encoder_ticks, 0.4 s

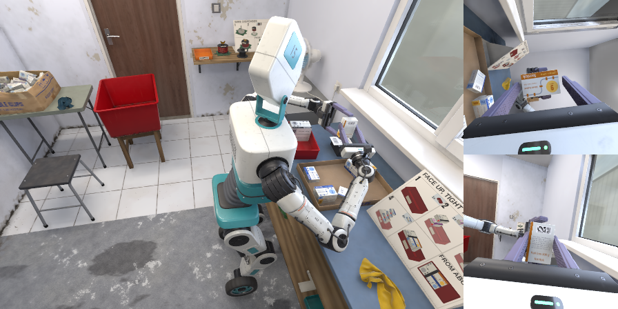R joints 42 22 -42 97 -57 35 -66, 499 97 307, 15 97 21, 99 -15 -1, 59. L joints 57 62 -63 98 -5 48 -4, 498 112 298, 17 -98 12, 4 13 99, 113. Torso joints 334. Base. Camera -185 -707 955, 12 72 -68, 99 -15 1
2521,2300,1570,3156,1402,2450,1295,59,2697,2756,1327,3161,1992,2599,2000,113,334,0,0,2048

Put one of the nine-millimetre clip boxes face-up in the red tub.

2521,2299,1570,3156,1402,2450,1295,49,2701,2744,1325,3167,1985,2581,2004,83,334,0,0,2048
